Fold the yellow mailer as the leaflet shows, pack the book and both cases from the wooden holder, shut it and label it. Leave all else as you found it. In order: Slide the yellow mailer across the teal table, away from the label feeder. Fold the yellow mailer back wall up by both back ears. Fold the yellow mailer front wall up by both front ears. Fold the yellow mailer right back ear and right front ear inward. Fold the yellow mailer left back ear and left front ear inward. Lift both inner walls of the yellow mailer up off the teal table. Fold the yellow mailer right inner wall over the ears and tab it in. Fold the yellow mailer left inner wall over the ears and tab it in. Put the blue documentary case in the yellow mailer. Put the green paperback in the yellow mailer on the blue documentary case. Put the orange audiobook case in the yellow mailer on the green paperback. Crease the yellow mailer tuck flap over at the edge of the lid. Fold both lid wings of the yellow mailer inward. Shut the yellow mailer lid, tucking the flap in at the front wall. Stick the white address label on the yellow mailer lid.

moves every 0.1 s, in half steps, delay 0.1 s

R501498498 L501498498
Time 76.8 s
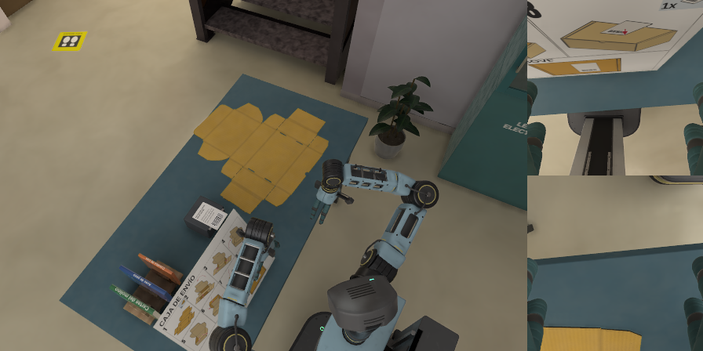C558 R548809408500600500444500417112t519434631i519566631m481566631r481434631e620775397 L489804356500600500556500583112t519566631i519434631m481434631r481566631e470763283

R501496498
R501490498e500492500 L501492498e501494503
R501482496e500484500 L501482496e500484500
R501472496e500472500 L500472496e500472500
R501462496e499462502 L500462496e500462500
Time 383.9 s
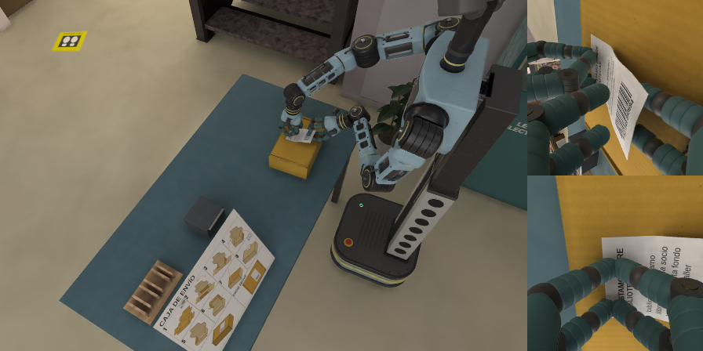C558 R520816502496600502591504458000t519496629i519505629m481503629r481493629e588734528 L540812496418556510555582484015t518520629i519489628m481489627r481518628e590776415

Rr500537470 L496498505t500500501i500498502m500498502r500503502
Ri500463470 L494498504i500498502m500498502
Li500498501m500498501
Ri500462470m500464470r500538471
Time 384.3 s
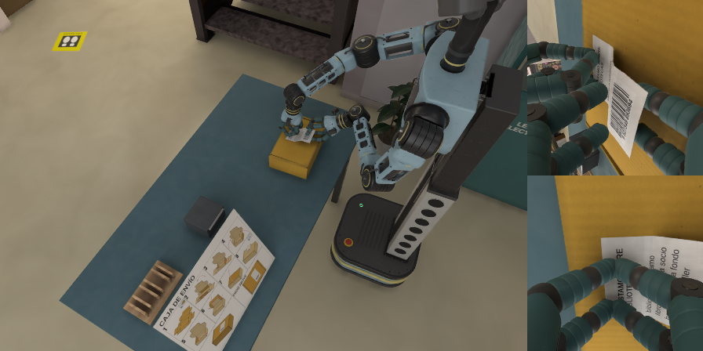C558 R520816502496600501591504458000t519496629i519505629m481503629r481493629e588734528 L540811497418556510555582484018t518520630i519486630m481487630r481521630e589775415

Rt500527483m500463470 Lm500499501
Rm500463469 L502500501i500499501m500499501r500501501
Rr500538470 L507498499m500499501
Rt500527482 L512498496
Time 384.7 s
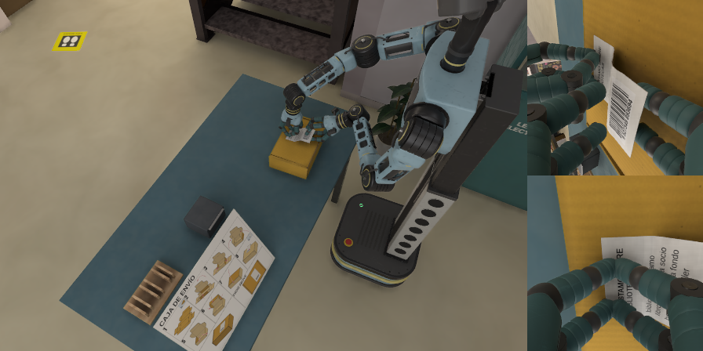C558 R520816503496600501591504458000t519496629i519505629m481503629r481493629e588734528 L540811496418556510555582484019t518520630i519485631m481485631r481522631e590776415

L516500493t500501501i500499500
L518500492
L521500491
L526498489m500499500
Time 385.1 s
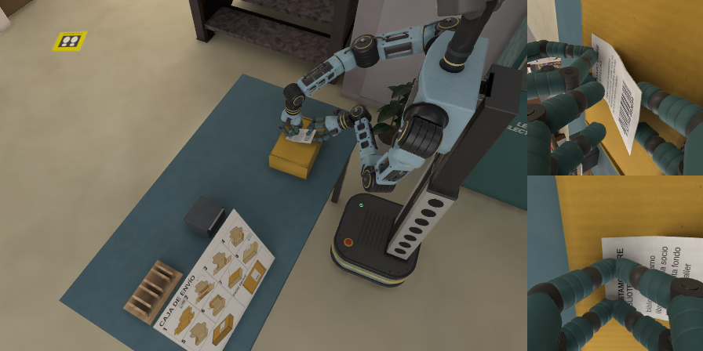C558 R520816503497600501591504458000t519496629i519505629m481503629r481494629e588734528 L542811496418556511554583485020t518521631i519484631m481485631r481522632e590776414

R502520505i500461469 L531498487r500500499
L531498487
L526498489499500497500
hold
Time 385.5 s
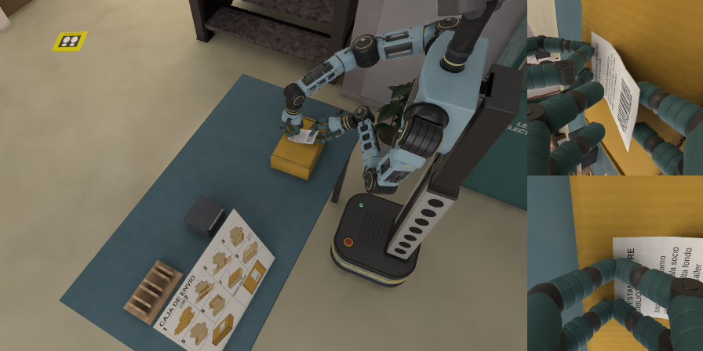C558 R520816502497600501591503458000t519496629i519505629m481503629r481493630e588734528 L545811494418556511554583484020t518521631i519484631m481484631r481521632e592776412

Lt500508500i500487500m500487500r500508499
hold
Lt500507500
Li500495500
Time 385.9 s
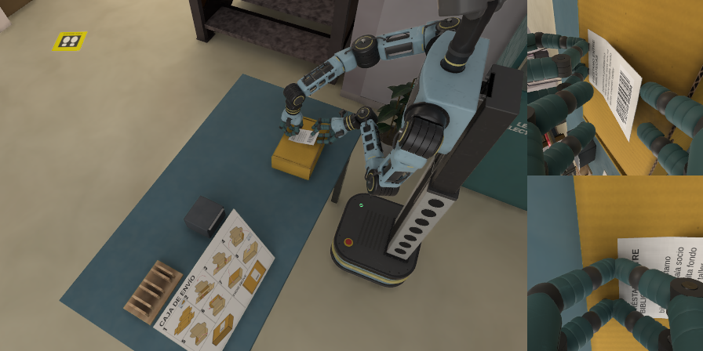C558 R520816503497600502591504458000t519496630i519505629m481503629r481494630e588734527 L547811493418557511555582484039t518528631i519473631m481473631r481528631e593776412

hold
hold
L497502503
L494502504
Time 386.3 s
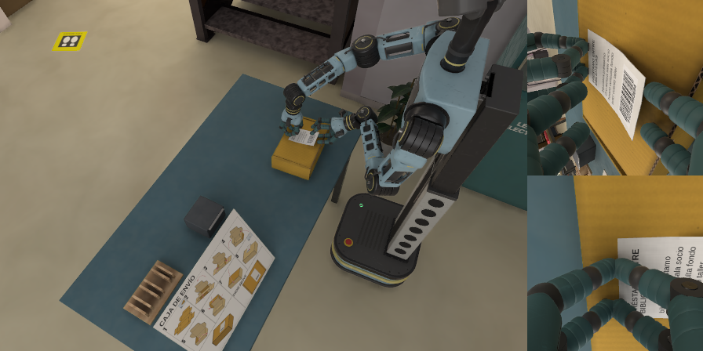C558 R520816503497600502591504458000t519496630i519505629m481503629r481494630e588734528 L547811493418557510555582484042t518529631i519471631m481471631r481529631e593776412

hold
hold
L497502501
hold
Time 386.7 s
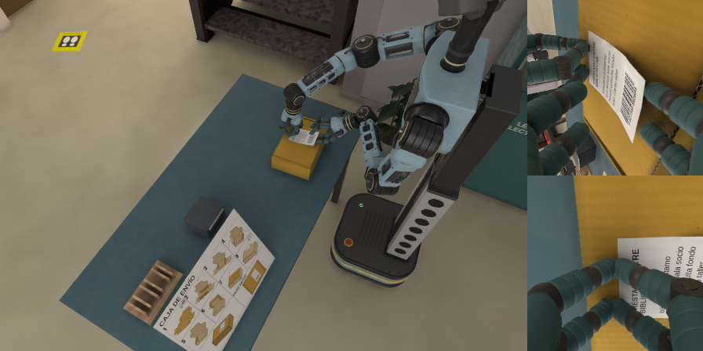C558 R520816503497600502591504458000t519496630i519505629m481503629r481494630e588734528 L547811494418557510555582484042t518529631i519471631m481471631r481529631e593776412

hold
R502506501498498499500 L509500495
R503494499 L519496486t500506500i500494500m500494500r500506500
R514490493 L529492475t500518500i500482500m500482500r500518500
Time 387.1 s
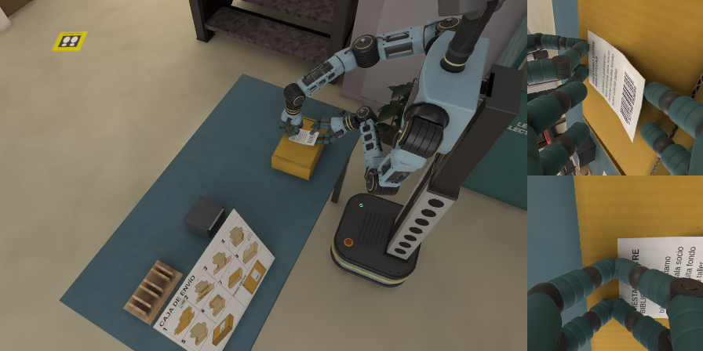C558 R520816503497600501591503458000t519496630i519505629m481503630r481493630e588734528 L547811493418557510555582484043t518530631i519470631m481470631r481530631e593777411

R524490488 L535486462502498501500t500532499i500471500m500471500r500529500
R532494485 L521482437t500542496i500468500m500468500r500534499
R529500488i500461468 L498484413t500542493r500535496e490496418
R518510492 L471488396t500538490m500488499r500531493e475490402
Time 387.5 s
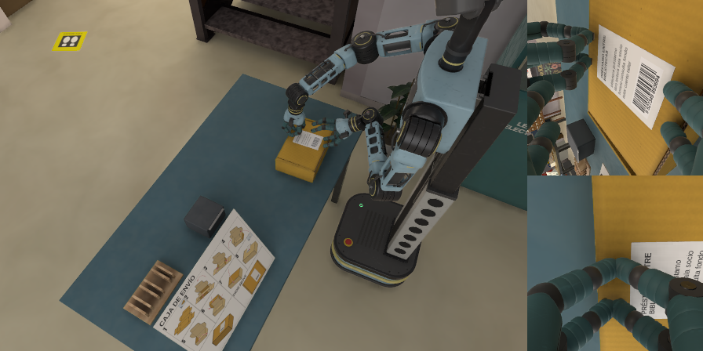C558 R524815501496600501591504459000t519496629i519505630m481503630r481493630e589733533 L551806486418556512555583487097t519551635i519438632m481438632r481554634e595777403

R506518496 L449494387t499532488r500526491
R499520497 L432496386t498527488r500522491
R498520499t500525484i500464471m500466472r500535473 L421496391t498522488
Rt500519489i500471480m500473480r500528481 L415494395t497518489r500509495
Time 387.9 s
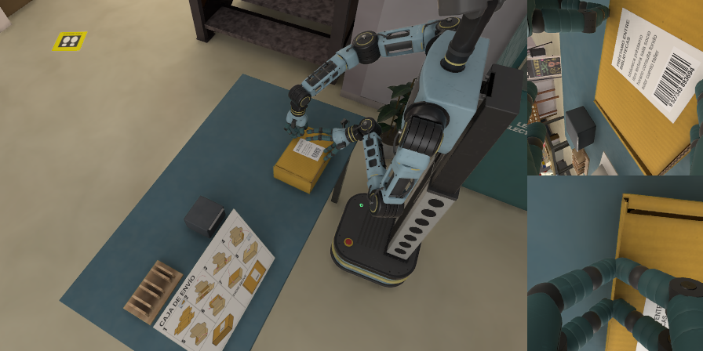C558 R525816500497600501591503459000t518496630i519505630m481503630r481493630e590734532 L543803469419558512557582488112t521571630i519434631m481434631r481578626e590773386

R499520504t500513493i500480488m500481488r500520489 L410488403t497514491r500493503e456454411
Rt500507497i500490495m500490495r500510495 L407486404t496508494r500487506e453448414
R500516506t500501500i500499500m500500499r500501499 L407480409t497500499r500488505
R502504505m500499500 L418480420t498489506
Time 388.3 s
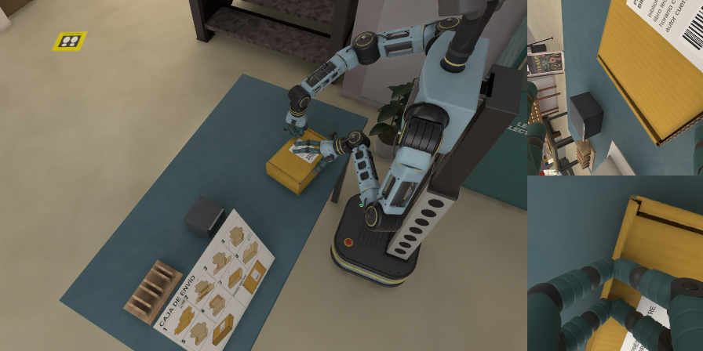C558 R525816500497600501591503459000t518494631i519505629m481502629r481491630e589734532 L528800453419557511556582486112t518582622i519434631m481434631r481570630e583766372

R505490504t500501499i500499500m500501500 L433480436t501486508r500496501
R521484496i500499500r500503499 L459486462t501487507
R542482487i500499500e508486538 L482492480
R556490479i500498499r500503499
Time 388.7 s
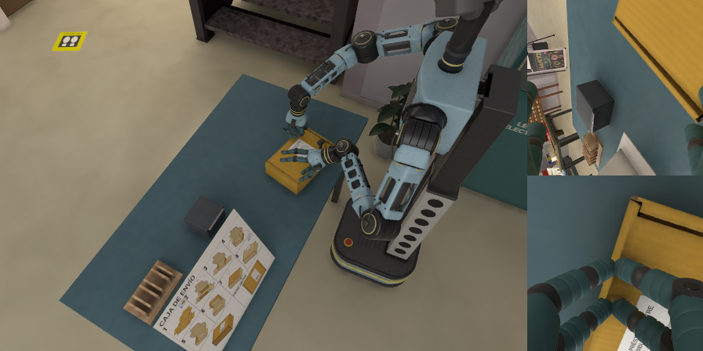C558 R526814499497600501591503459000t518493630i519507630m481504630r481491630e590733536 L519798445418557510555582485112t518567631i519434631m481434631r481566631e580760365

R557502477 L503496497
R540514482
R522522489
R508524497m500498499
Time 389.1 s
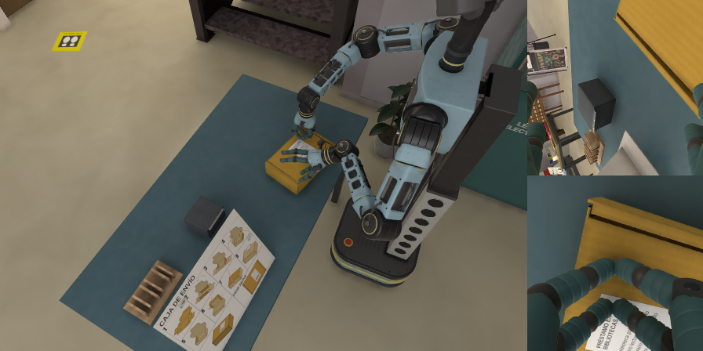C558 R533815496497600501591504459000t518493630i519507630m481505630r481491630e592733539 L519798444418556510555582485112t518566631i519434631m481434631r481566631e580759364

R504522501
R504522501t500511494i500482490m500483490r500518490
Rt500522487i500468478m500469478r500532479
Rt500527482i500463469m500464469r500538470 L499502502
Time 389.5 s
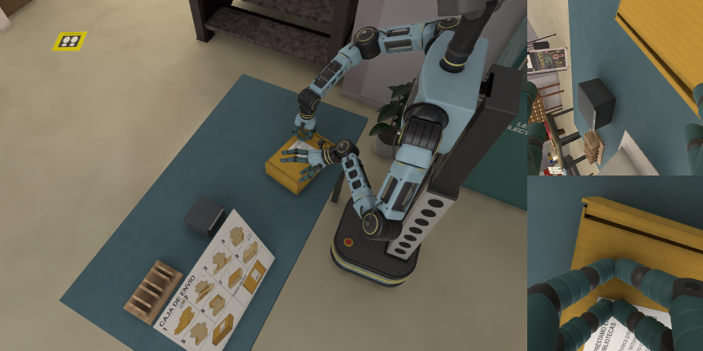C558 R533816496496600501591504459000t519495629i519505629m481503628r481493629e592734539 L520798444418556510555582485112t518566631i519434631m481434631r481566631e580759364

R504516500t500526483i500463470m500464470r500537471
R506504500t500526483
R509490499t500499503i500502503m500503503r500499503
R525480491i500501503
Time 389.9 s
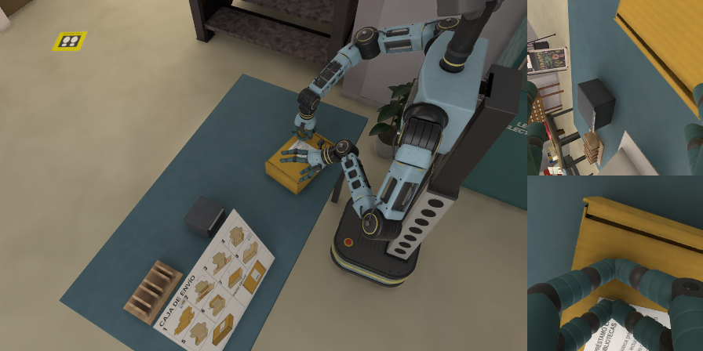C558 R533816496497600501591504459000t519495629i519505629m481503629r481492629e592734539 L519798444418556510555582485112t518566631i519434631m481434631r481566631e580760365

R541476484t500500502i500500502m500502502r500501502
R554482479t500501499i500498499r500504499
R555494477t500514492i500480489m500480489r500520489
R539508483t500524485i500466476m500466476r500533477
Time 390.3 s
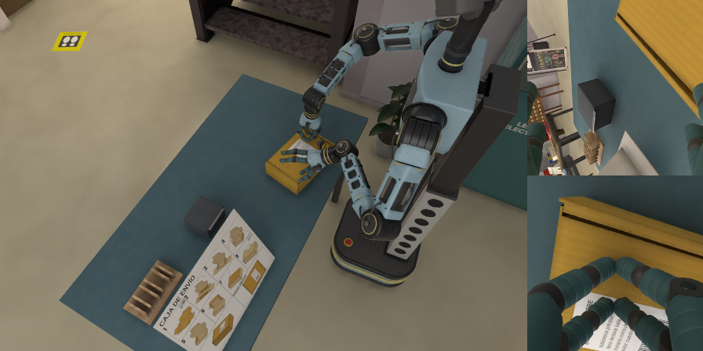C558 R540813493496600501591504459000t519495631i519506631m481505631r481493631e594733543 L519798444418556510555582485112t518566631i519434631m481434631r481566631e580759364

R521518491t500528480i500460467m500460466r500539467
R510524497m500462467r500538469
R504526500t500527481r500538468
R504522501t500521486i500467475m500468475r500532476
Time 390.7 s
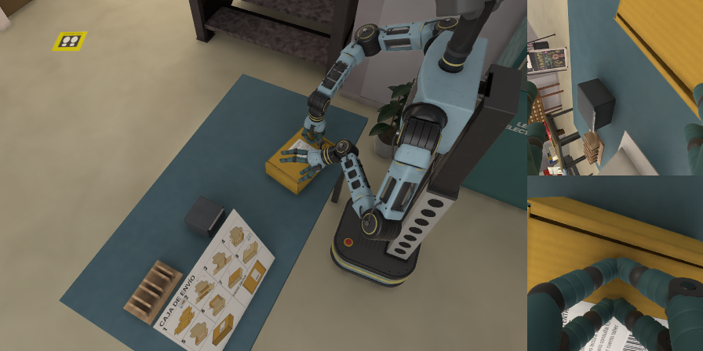C558 R543816492497600501591503459000t519497630i519505630m481503630r481494630e594734543 L519798444418556510555582485112t518566631i519434631m481434631r481566631e580759364

R502522501t500515491i500476484m500476483r500524484
Rt500509495i500485491m500485490r500515491
R501522503t500511495i500484491m500484490r500517491
Rt500521488i500470479m500470478r500530479
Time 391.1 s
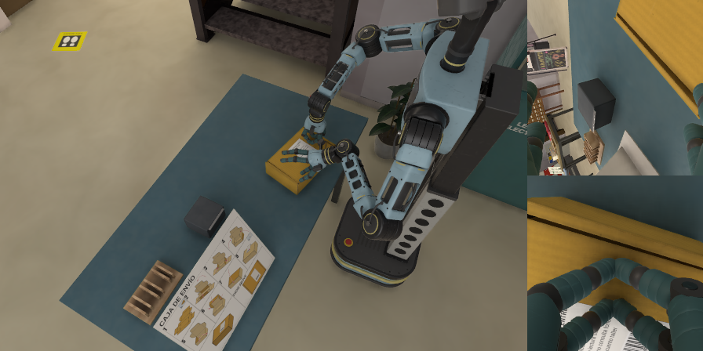C558 R543816492497600501591504459000t519496629i519505629m481503630r481494630e594735543 L520798444418556510555582485112t518566631i519434631m481434631r481566631e580760365

Rt500526482i500463470m500463469r500537470
hold
hold
Rr500537470
Rt500527483i500462470m500463469r500538470
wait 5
L499500502
hold
hold
R501510503e500496500 L496490494
R499498502 L490480483
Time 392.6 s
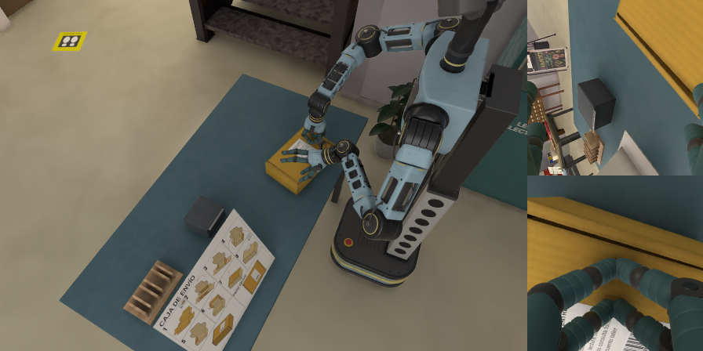C558 R543816492497600501591503459000t519496629i519505629m481503629r481494630e594734543 L520798444418556510555582485112t518566631i519434631m481434631r481566631e580759364

R493486497500506500500 L480470468
R480476492499512502500 L476466454
R459476479499522502500 L470466440
R441482470499530502500i500461468 L466470428
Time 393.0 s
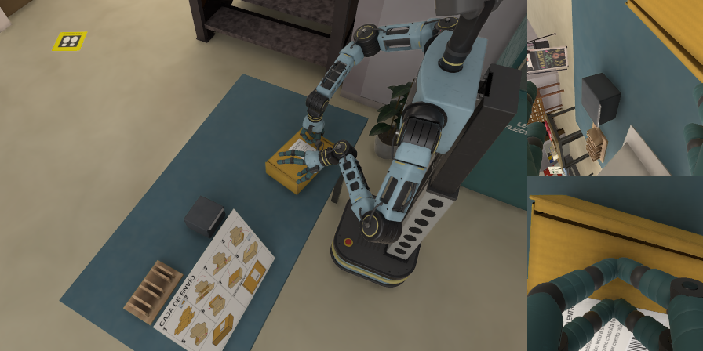C558 R540814491497600501589503454000t519497629i519506630m481503630r481494630e592733541 L516793438418557510555582485112t518566631i519434631m481434631r481566631e578752358

R430494465500536500500 L460476422
R427500466499538502500 L457478420e474398446
R443508475499530502500 L462480429
R465514486 L469482442
